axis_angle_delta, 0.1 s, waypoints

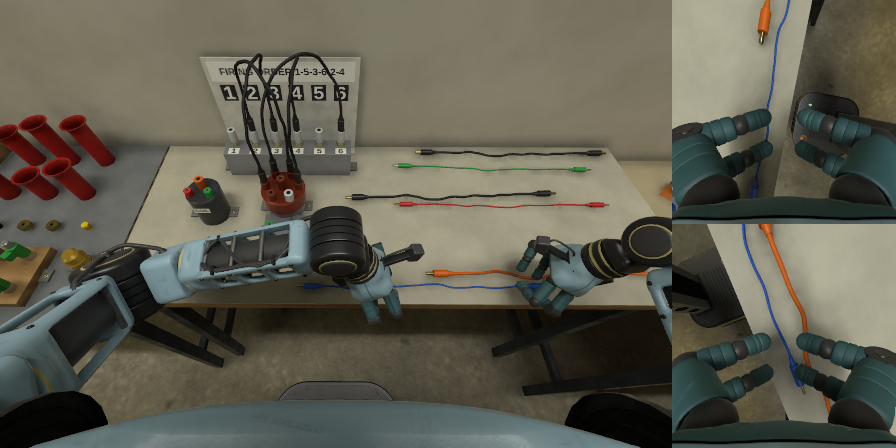R 338 -365 30, 12 31 -94, 94 -35 1, 21, tips 19 -19 109, 19 19 109, -19 19 109, -19 -19 109. L 312 -86 63, 8 -38 -92, -98 -18 -1, 22, tips 19 19 110, 19 -19 109, -19 -19 109, -19 19 109. Base. Head 0 57. Camera 122 -2 572, 54 0 -84, 0 -100 0

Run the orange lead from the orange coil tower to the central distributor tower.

right position: -5.5 -7.1 -0.1; rotation: -0.61 0.23 0.76 12.5; gripper: 2.2; thumb: 0.0 0.1 0.0; index: 0.0 0.1 0.0; middle: 0.0 0.0 0.0; ring: 0.0 -0.1 0.0
left position: -2.9 -2.0 -1.1; rotation: 0.88 0.14 -0.45 11.5; gripper: 2.2; thumb: 0.0 0.1 0.0; index: 0.0 0.0 0.0; middle: 0.0 0.0 0.0; ring: 0.0 0.1 0.0
base: 0.0 0.0 0.0
head: -0.1 0.0
